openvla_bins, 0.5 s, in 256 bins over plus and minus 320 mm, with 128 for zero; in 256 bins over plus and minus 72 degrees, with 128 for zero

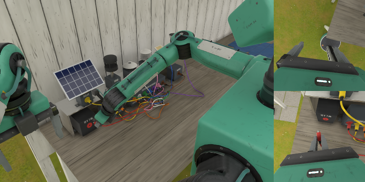R -175 150 978, -43 57 70, 46 -52 72, 13. L -228 126 472, 4 82 57, 68 -44 58, 110. Base. Camera 814, -5 -82 -57

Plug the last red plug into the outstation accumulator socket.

120 150 153 131 152 145 0 128 128 128 128 128 128 255 128 128 128
